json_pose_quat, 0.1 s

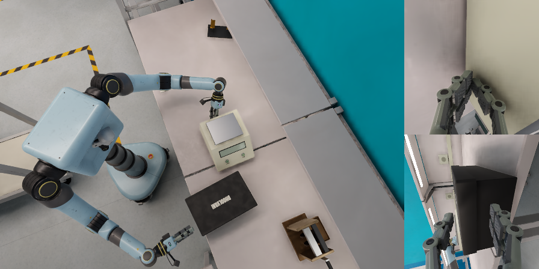R 634 -186 903, 56 80 -22, -13 -18 -98, 57. L 506 422 850, 14 -60 -78, 62 -57 55, 0. Camera 649 -56 2103, -13 28 -95, 92 40 -1
{"right": {"position": [0.634, -0.186, 0.903], "rotation": [0.595, -0.744, 0.238, -0.188], "gripper": 0.057}, "left": {"position": [0.506, 0.422, 0.850], "rotation": [0.325, 0.884, 0.334, -0.044], "gripper": 0.000}}

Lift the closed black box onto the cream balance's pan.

{"right": {"position": [0.636, -0.187, 0.901]}, "left": {"position": [0.512, 0.414, 0.850], "rotation": [0.332, 0.882, 0.332, -0.039]}}
